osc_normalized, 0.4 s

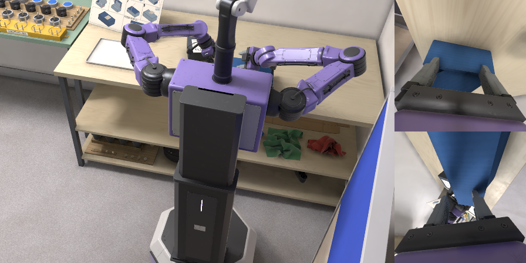R 487 -22 927, 58 54 -61, -70 -4 -71, 50. L 557 92 825, 3 -49 -87, 100 6 0, 88. Base. Camera -1131 -154 2081, 69 13 -71, 23 -97 4

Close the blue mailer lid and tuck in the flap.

[0.072, 0.001, -0.138, 0.000, 0.000, 0.000, -0.06, 0.000, 0.000, 0.000, 0.000, 0.000, 0.000, -0.87, 0.000, 0.000, 0.000]
